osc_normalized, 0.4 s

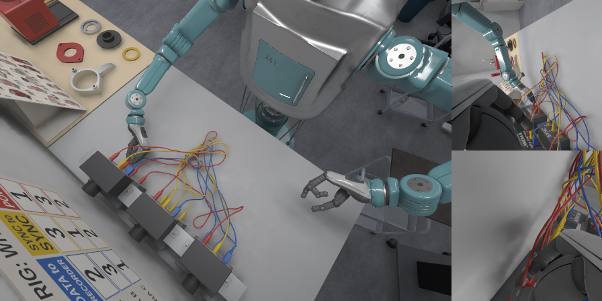R 660 -267 32, 91 -2 -42, -4 99 -14, 0, tips 16 40 123, 19 55 125, 6 44 64. L 432 298 229, 74 -22 -64, 29 96 0, 15, tips 15 -26 125, 15 -68 125, 6 -44 74. Base. Camera 658 155 809, -31 -20 -93, -63 78 4

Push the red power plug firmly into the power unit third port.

[0.045, -0.006, 0.005, -0.044, -0.003, 0.018, 1.00, -0.006, -0.028, 0.020, -0.005, 0.045, 0.025, 0.000, 0.007, -0.010, 0.000, 0.000, 0.000, 0.000, 0.000, 0.000, 0.70, 0.000, 0.000, 0.000, 0.000, 0.000, 0.000, 0.000, 0.000, 0.000, -0.001, -0.001, -0.001]
